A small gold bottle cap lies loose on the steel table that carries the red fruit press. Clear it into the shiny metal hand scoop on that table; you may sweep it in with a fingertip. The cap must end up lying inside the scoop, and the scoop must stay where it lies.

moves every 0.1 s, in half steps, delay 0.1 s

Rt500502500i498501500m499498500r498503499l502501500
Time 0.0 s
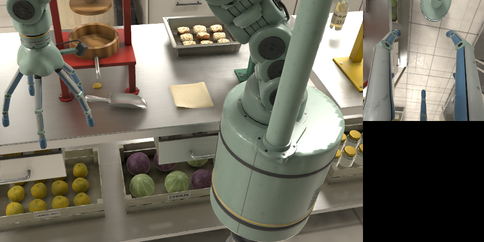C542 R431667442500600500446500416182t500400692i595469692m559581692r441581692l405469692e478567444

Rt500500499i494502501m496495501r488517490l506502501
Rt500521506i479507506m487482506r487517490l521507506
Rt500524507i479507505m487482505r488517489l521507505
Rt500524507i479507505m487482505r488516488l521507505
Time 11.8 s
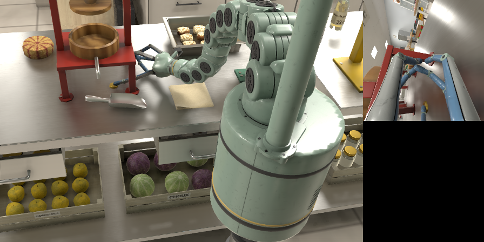C542 R464736608423524560476576439107t500484692i515495692m489485671r415617665l485495692e537669545

R535502504503506500500r499501499
R536502505503506500500r501498501
R535504504501504498500r501498501
R529504505501504498500r501498501
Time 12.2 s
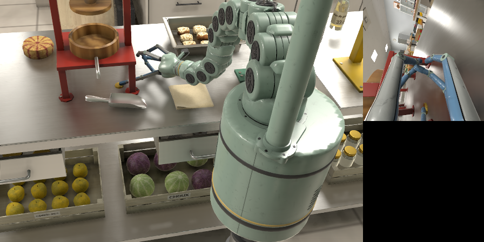C542 R471736609426524563473576440108t500484692i515495692m489485671r414618664l485495692e540669545

R526502502501504498500r503496504
R519502502r503496504
Rr504495505
hold
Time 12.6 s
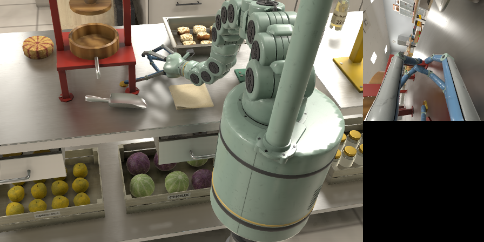C542 R475736609427524564472576441106t500484692i515495692m489485671r416615667l485495692e543668546

Rr502498503
Rr500501500
Rr499502499
Rr496505495
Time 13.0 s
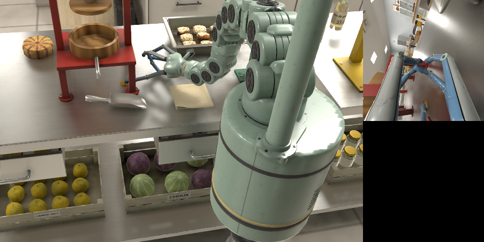C542 R476736609427524564472576441104t500484692i515495692m489485671r418613669l485495692e543668546

R500500500500500500500r495507493
R498496499r495508492
R497494500503500500500r498503496
R492492501r501499501
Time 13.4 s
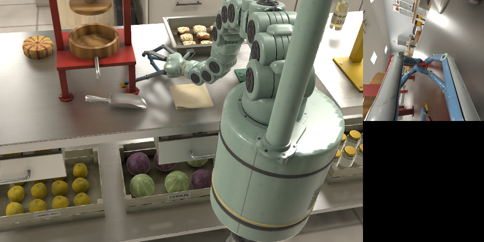C542 R476736609427524564472575440110t500484692i515495692m489485671r413620662l485495692e543668546

R489496501r503496504
R486498499
R487502500r502497503
R492504501
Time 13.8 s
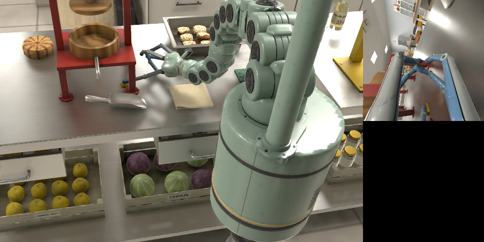C542 R473735609427524565472576441107t500484692i515495692m489485671r415617665l485495692e542667546

R497508500
hold
hold
hold
hold
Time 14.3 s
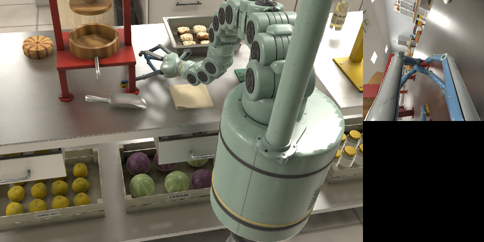C542 R472736609427524565472576441106t500484692i515495692m489485671r416615667l485495692e541668545

hold
R504502501501502498500r500501499
R510502503501504498500
R519502505501506498500
R526502505501508498500
R532500505501510498500
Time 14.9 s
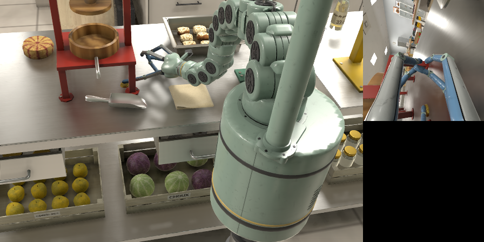C542 R475736610429524566470575441106t500484692i515495692m489485671r416616666l485495692e541668545

R540500503501512498500r501499501
R547502501501514498500r501498502
R555502497501516498500r501498503
R558500497504514498500
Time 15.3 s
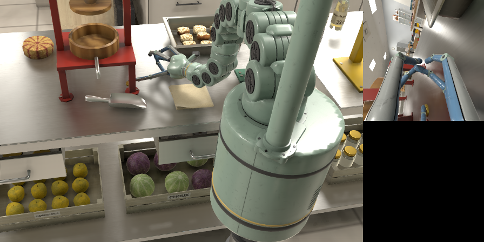C542 R483737611435524572466575444106t500484692i515495692m489485671r416615666l485495692e543667544

R558500497504512498500
R560502498502510497500r500500499
R560500501502508497500r498502496
R559500503502508497500r499502497
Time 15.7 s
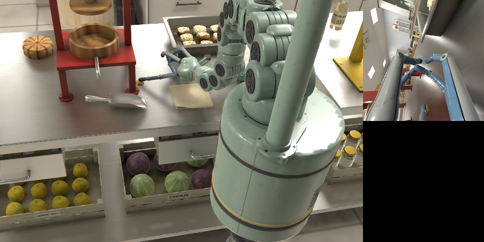C542 R496736610442524578461575447105t500484692i515495692m489485671r417614669l485495692e548666543

R552502502r501499500
R543502500501504498500r501499501
R536504500r499501499
R523502500501502498500r496505496
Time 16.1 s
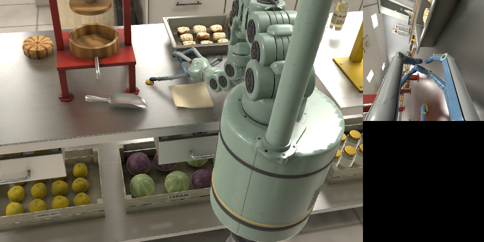C542 R507736610445524580459576449104t500484692i515495692m489485671r417614667l485495692e555666544

hold
R503502500r497504497
Rr500501499
hold
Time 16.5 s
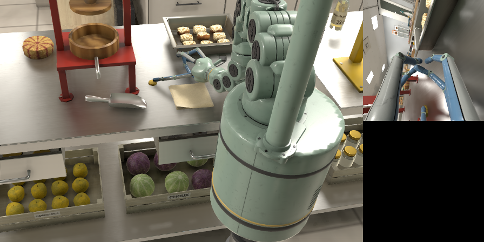C542 R510736610446524581458575450108t500484692i515495692m489485671r414618664l485495692e558666543

Rr499501498
R500498500500500500500r502498501
R500492500501500498500r502497503
R500484500r503496503
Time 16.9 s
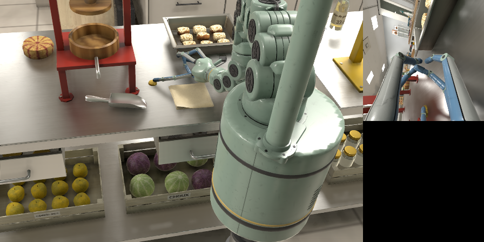C542 R510736610446524581458575449108t500484692i515495692m489485671r414618664l485495692e558666544

R498476499501500496500r500500501
R498470499499500494500
R494470498496500489500
R492474494491502485500
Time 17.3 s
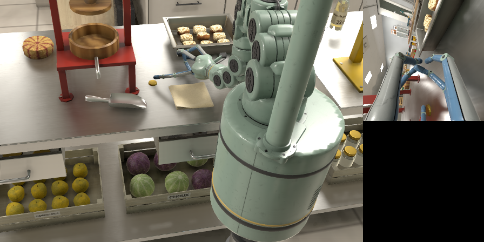C542 R510732610447526581460576449106t500484692i515495692m489485671r415616666l485495692e558660544

R490476487488502480500r501499500
R487470487486504476500
R485468483481504472500
R485468483481504470500
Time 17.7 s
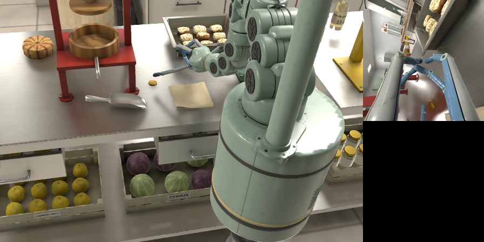C542 R509728608452536580467577445106t500484692i515495692m489485671r416615667l485495692e552645544

R487470485482502474500
R489476489484502478500
R492488494
Re474478495
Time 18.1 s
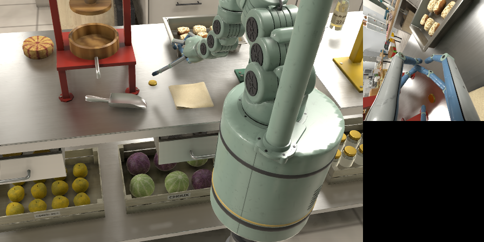C542 R507722604463555575481575436105t500484692i515495692m489485671r416615667l485495692e543627542

R500500500498500499500
hold
hold
R494502495491500495500t500484500i515495500m529540521r560417527l485495500
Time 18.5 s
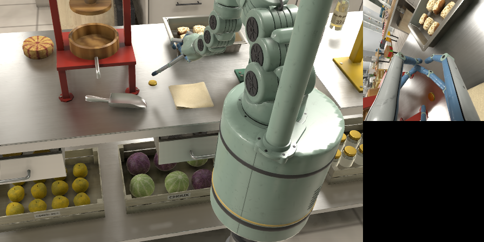C542 R506722604465557574483574435105t500484692i515495692m489485671r416615667l485495692e541625542

R486504489481498488500t500483500i516495500m530541521r558420528l484495500
R481506482475496483500r551430517
R479506481471496482500r520473497
R478506483468496480500
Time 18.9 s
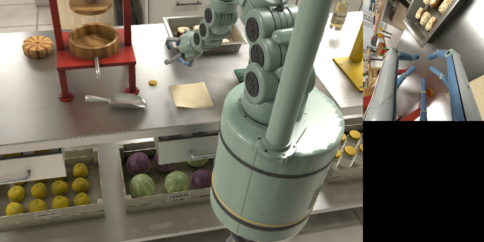C542 R504724601468567567489567427059t500468692i530490692m517523691r472538695l470490692e536619541

R475508480468496480500
R475508480468496480500
R476508482468496480500
R476508482468496480500
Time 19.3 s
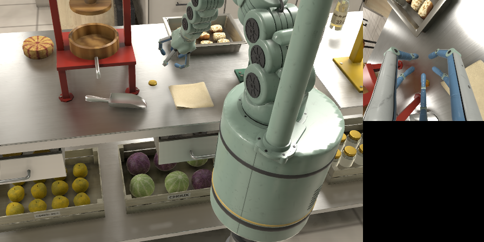C542 R500726596476584549499551414052t500467692i531490692m519526691r481526692l469490692e527611541

R478510480468496483500
R481508485471496482500
R483506489474496485500
R486508489477496487500
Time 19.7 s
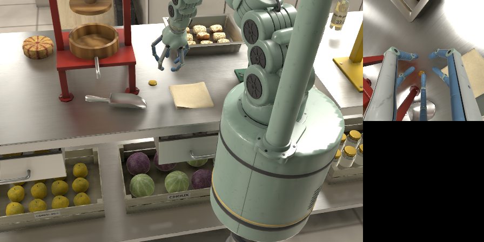C542 R496729591485594531506532406052t500467692i531490692m519526691r481526692l469490692e520610542

R487508490482498491500
R492502494
hold
hold
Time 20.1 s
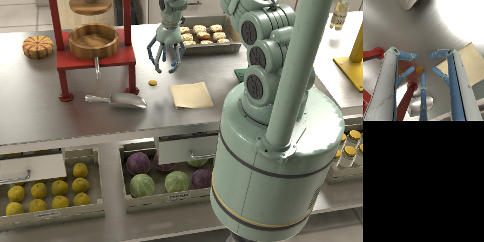C542 R494730589493598516510517402052t500467692i531490692m519526691r481526692l469490692e515613544

hold
hold
R485510493492500497500
R468522485485500493500
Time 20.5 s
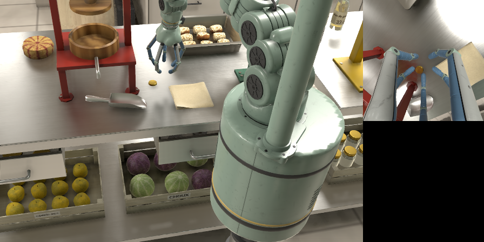C542 R494730588493599516510516402052t500467692i531490692m519526691r481526692l469490692e515613544

R456530481482502491500
R456528481483502492500
R467530484488502496500
R475528490492500497500
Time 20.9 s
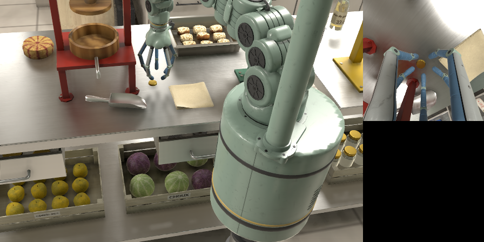C542 R486736584499600503510503401052t500467692i531490692m519526691r481526692l469490692e508623546

R483526492
R489522494
R496514499
hold
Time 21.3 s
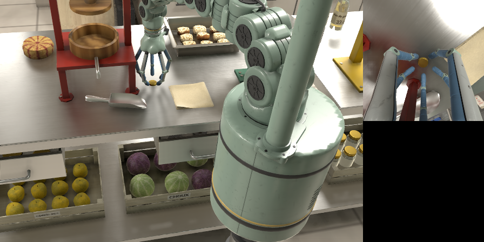C542 R483741582500600500510500401052t500467692i531490692m519526691r481526692l469490692e504631545

hold
R500498500
hold
R500502500
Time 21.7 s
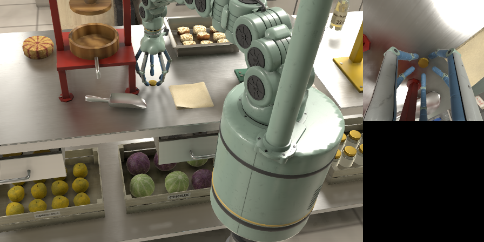C542 R483741582500600501510501401052t500467692i531490692m519526691r481526692l469490692e504632545

R500506503
R502510504
R500510503
R500512500
